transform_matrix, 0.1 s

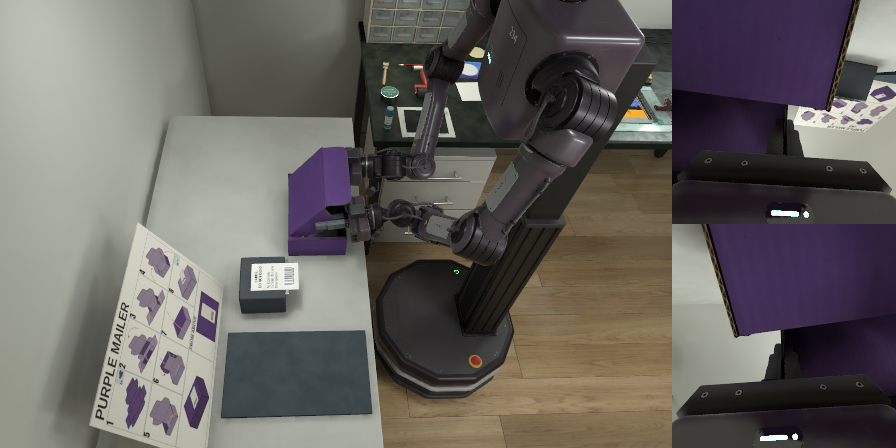R 492 -102 120, 99 -9 -10, 9 99 8, 3. L 491 99 121, 99 9 -11, -10 99 -7, 3. Base. Camera 538 900 1157, -7 -61 -79, -100 4 5
right matrix: -0.096 0.095 0.991 0.492 0.090 0.992 -0.086 -0.102 -0.991 0.081 -0.104 0.120; gripper: 0.003
left matrix: -0.099 -0.096 0.990 0.491 -0.078 0.993 0.088 0.099 -0.992 -0.069 -0.106 0.121; gripper: 0.003
base: 0.000 0.000 0.000

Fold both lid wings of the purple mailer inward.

right matrix: -0.099 0.095 0.991 0.493 0.081 0.993 -0.087 -0.102 -0.992 0.072 -0.106 0.119; gripper: 0.026
left matrix: -0.102 -0.096 0.990 0.490 -0.082 0.993 0.087 0.099 -0.991 -0.073 -0.109 0.120; gripper: 0.000
